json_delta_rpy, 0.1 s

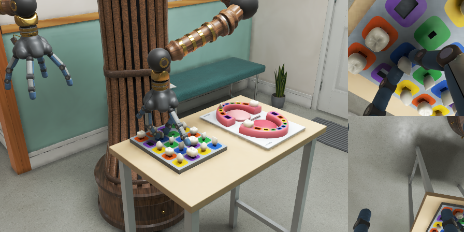R 556 -378 231, 0 0 -100, 0 100 0, 195, tips 0 -110 179, 109 0 179, 0 109 179, -109 0 179. L 663 59 46, 0 0 -100, -54 84 0, 19, tips 0 19 179, 146 0 158, 0 -19 179, -146 0 158. Base. Camera 1859 -44 689, -89 11 -43, 13 99 -2

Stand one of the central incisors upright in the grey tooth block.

{"left": {"grip": 0.05}}
